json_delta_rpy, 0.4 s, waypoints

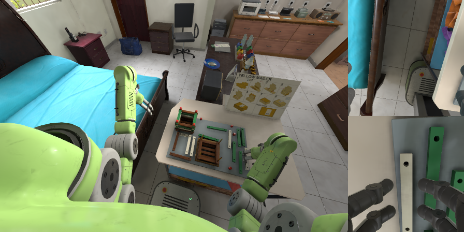R 412 -368 54, 0 0 -100, -1 100 0, 29, tips 19 -22 147, 18 22 147, -18 22 146, -18 -22 147. L 470 347 214, 0 0 -100, 18 -98 0, 126, tips 18 74 147, 18 -74 147, -18 -74 147, -18 74 147. Base. Camera 103 20 778, 56 16 -81, 27 -96 0

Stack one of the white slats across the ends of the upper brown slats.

{"right": {"position": {"x": 6.9, "y": -2.6, "z": -28.5}, "rotation": {"roll": -0.1, "pitch": 0.0, "yaw": -0.5}, "thumb": {"thumb_x": 0.0, "thumb_y": -0.1, "thumb_z": 0.0}, "index": {"index_x": 0.0, "index_y": -0.1, "index_z": 0.1}, "middle": {"middle_x": 0.0, "middle_y": 0.1, "middle_z": -0.1}, "ring": {"ring_x": 0.0, "ring_y": 0.3, "ring_z": -0.4}}, "left": {"position": {"x": -0.1, "y": 0.0, "z": 0.0}}, "base": {"forward": 0.1, "left": 0.0, "turn_left": 0.0}}
